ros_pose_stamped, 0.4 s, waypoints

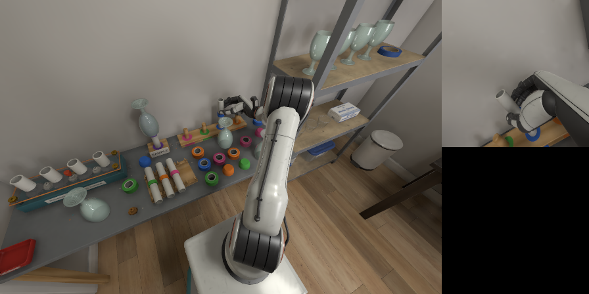R 722 -233 159, 48 78 -39, 86 -51 2, 28, tips 21 43 176, 34 93 178, 9 92 178, -14 62 79, -31 59 72. Base. Camera 11 121 763, 58 -28 -76, -44 -90 0
pose: {position: {x: 0.7222, y: -0.2329, z: 0.1594}, orientation: {x: -0.724, y: -0.416, z: -0.483, w: 0.264}}
gripper: {position: 0.0279}
thumb: {thumb_x: 0.0212, thumb_y: 0.0433, thumb_z: 0.1765}
index: {index_x: 0.0340, index_y: 0.0928, index_z: 0.1779}
middle: {middle_x: 0.0086, middle_y: 0.0923, middle_z: 0.1784}
ring: {ring_x: -0.0141, ring_y: 0.0617, ring_z: 0.0791}
little: {little_x: -0.0314, little_y: 0.0594, little_z: 0.0720}
base: {forward: 0.0000, left: 0.0000, turn_left: 0.000}

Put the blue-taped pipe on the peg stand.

pose: {position: {x: 0.7222, y: -0.2323, z: 0.1581}, orientation: {x: -0.724, y: -0.416, z: -0.482, w: 0.265}}
gripper: {position: 0.0318}
thumb: {thumb_x: 0.0215, thumb_y: 0.0406, thumb_z: 0.1768}
index: {index_x: 0.0343, index_y: 0.0955, index_z: 0.1782}
middle: {middle_x: 0.0088, middle_y: 0.0948, middle_z: 0.1785}
ring: {ring_x: -0.0142, ring_y: 0.0619, ring_z: 0.0786}
little: {little_x: -0.0307, little_y: 0.0593, little_z: 0.0724}
base: {forward: -0.0001, left: 0.0001, turn_left: 0.000}
